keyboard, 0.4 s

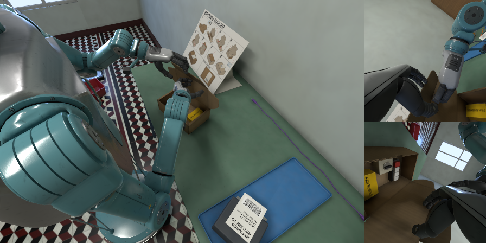R 41 480 542, 71 35 61, -66 0 76, 55, tips 15 12 124, 21 81 125, 5 82 125. L -28 422 561, 54 84 6, -83 52 19, 57, tips 15 -12 124, 21 -85 125, 4 -83 126. Base. Camera 1467, -2 79 61, 100 2 0

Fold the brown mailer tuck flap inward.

R> a7 f8 s6 L> a7 f10 s6 i5 q1 l1 x5 index 0 1 0 middle 0 1 -1
